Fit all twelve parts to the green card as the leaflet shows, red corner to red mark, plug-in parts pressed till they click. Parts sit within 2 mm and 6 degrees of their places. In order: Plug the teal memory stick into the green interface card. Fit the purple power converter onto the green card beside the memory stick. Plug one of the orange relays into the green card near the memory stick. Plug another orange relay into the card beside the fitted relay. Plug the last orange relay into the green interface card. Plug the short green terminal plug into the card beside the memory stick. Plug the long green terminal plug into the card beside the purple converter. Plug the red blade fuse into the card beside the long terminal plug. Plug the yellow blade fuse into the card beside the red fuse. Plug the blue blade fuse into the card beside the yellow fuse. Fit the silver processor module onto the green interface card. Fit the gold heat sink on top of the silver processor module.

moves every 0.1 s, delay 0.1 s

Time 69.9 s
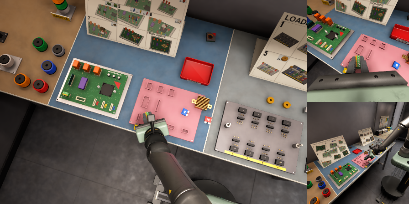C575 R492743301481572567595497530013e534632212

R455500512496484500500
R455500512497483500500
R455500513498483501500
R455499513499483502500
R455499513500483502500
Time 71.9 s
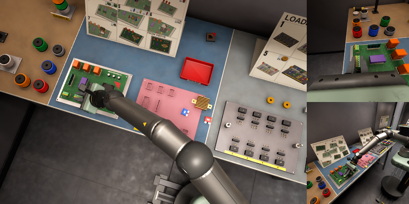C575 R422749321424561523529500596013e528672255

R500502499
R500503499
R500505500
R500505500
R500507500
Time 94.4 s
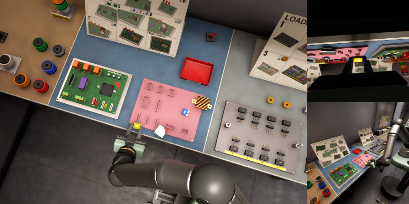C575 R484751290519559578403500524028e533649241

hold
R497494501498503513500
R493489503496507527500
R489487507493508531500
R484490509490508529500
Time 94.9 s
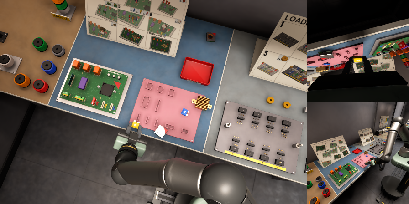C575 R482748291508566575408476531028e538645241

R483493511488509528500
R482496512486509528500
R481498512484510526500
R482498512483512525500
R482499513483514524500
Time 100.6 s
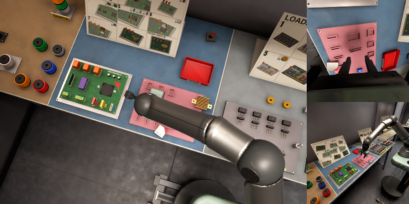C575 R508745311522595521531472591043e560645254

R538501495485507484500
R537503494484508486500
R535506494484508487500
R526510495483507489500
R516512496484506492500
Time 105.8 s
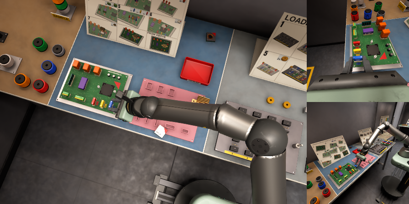C575 R458746311428566522530502595028e571659268

R500509500
R501503500
hold
hold
R500502500
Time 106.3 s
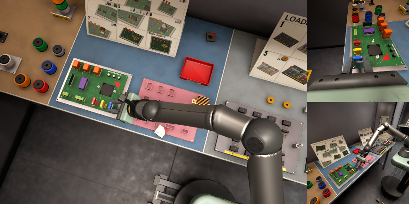C575 R457749311426563522530501596028e569661269

R501504500501499500500
R501505500
R500505500
R500507500
R500509500
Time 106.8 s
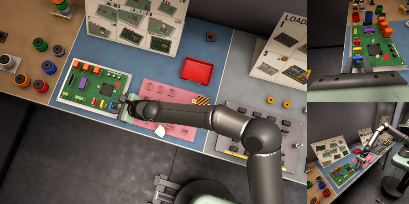C575 R457751311425562523529500596028e569662269

R500512500
R500515500
hold
R500509500499500498500
hold
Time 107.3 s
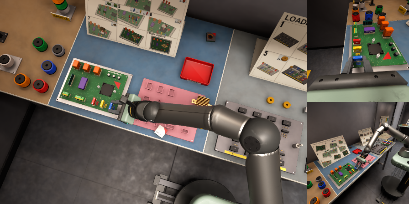C575 R457752311424561523529500596028e568663270

hold
R500505500
R500502500499500498510
R500501500499500498509
hold
hold
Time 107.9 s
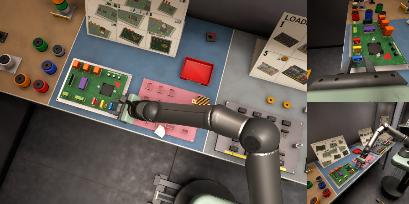C575 R457753311425563522529500596037e569663270

R500498499500500500500
R500489500
R502480499
R512479494499502496500
R524482489497503492512
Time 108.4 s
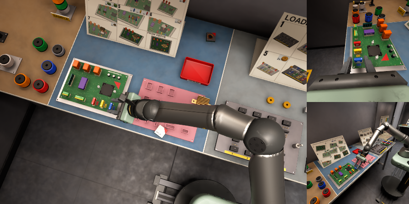C575 R458747310426563523530500596037e571660269

R533489483496504491500
R541497481496505491500
R542500479496505491500e510469474
R543502480496505492500
R544502479497506493500
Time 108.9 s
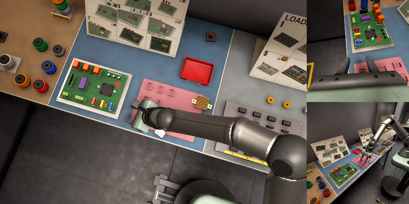C575 R479743300440576524538501592049e576643256

R544502479497508493500
R542504479498509495500
R540507481499510497500
R531512485500510499500
R521514491502509501500
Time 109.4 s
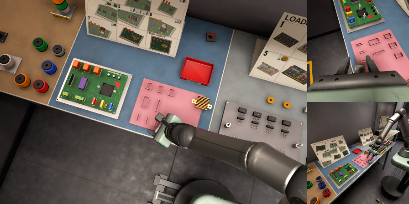C575 R502745289451582530553500585049e578629239

R510509497502505501500
hold
hold
R500500500
R500502500
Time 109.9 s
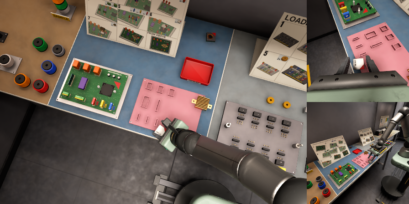C575 R506749288452580535558500581049e571626233

R499510500500501499500e483502499
R498518500500502499500e473506501
R498520500e475508504
R501518501e480508504
R500513500e486506503
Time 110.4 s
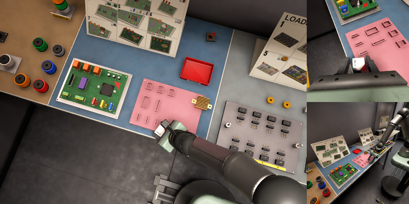C575 R505756288453581535560499580049e562628234

R500508499e492504503
Re497502501
R500501500
hold
hold
R500500500500500500460
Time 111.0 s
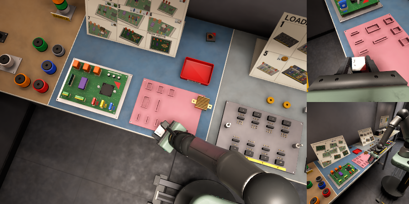C575 R505759288453581536560499580049e558631235

R500500500500500500460
R500500500500500500460
R500500500500500500490
R500499500500500500490
R500493500500500500490
R500486500
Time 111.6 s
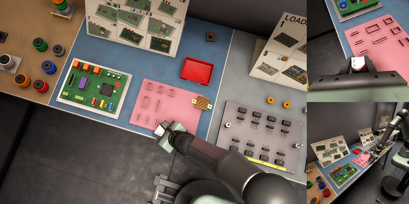C575 R505759288453581536560499580041e558631235

R500478500
R500475500
R500484500
R500495500
hold
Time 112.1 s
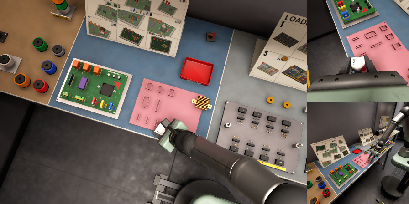C575 R505749288453581536560499580041e566626230

hold
R491489505497500510500e517502511
R480478511494501519500
R472479518491501524500
R462484524488500527500
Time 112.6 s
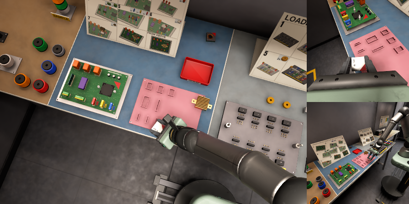C575 R501744290443575533560511580040e573626235

R459489528486500529500
R459491528484500529500e521548553
R459493528485499527500
R460495529487498524500
R461498528496492512500
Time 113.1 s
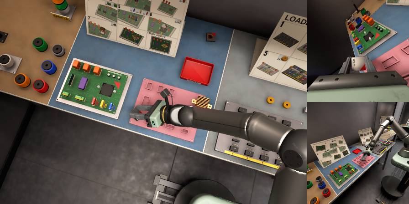C575 R479738304412544516542558570040e586649262

R461501527508486497500
R463505527517485484500
R465508528521487476500
R466510530522491474500
R467513531521494475500
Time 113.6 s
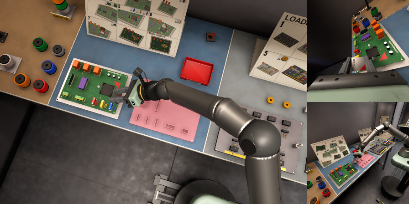C575 R459740320415552502529543586040e563659266

R476519525519496475500
R485523516517497476500
R493520508511498484500
R499516503
R501510501
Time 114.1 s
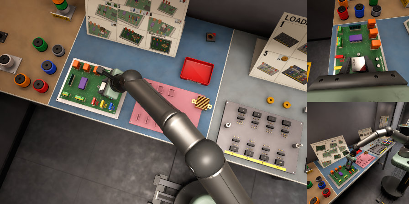C575 R447750331443580517529501596040e533667256

hold
hold
hold
R501501500501500499500
R501503500
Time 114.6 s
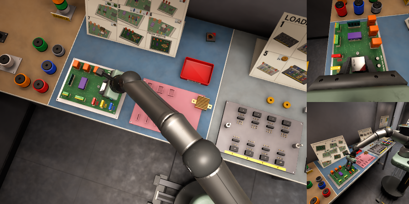C575 R447752331443581517530500596040e532668256

R500504500
R500505500
R500505500
R500506500
hold
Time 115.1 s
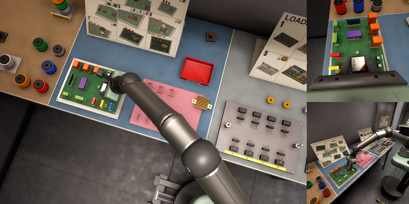C575 R447755331444581518530499596040e531669256

hold
R500501500
R500501500500500500510
R500500500500500500508
hold
hold
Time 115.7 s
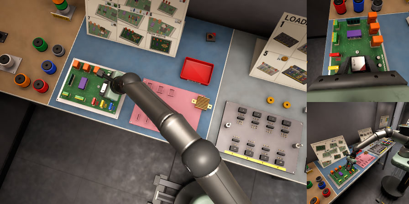C575 R448755331444581518530499596048e531669256

R500499500
R500494500
R502486500
R512479498501500501500
R524477496501501503516
R537483494501501504500
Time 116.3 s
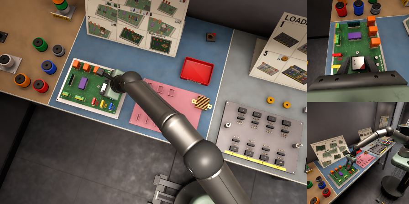C575 R450749331443580519530499595048e534665255

R547491493500500503500
R550496493500500503500
R551498493501500503500
R551500492501500503500
R551500492500500503500
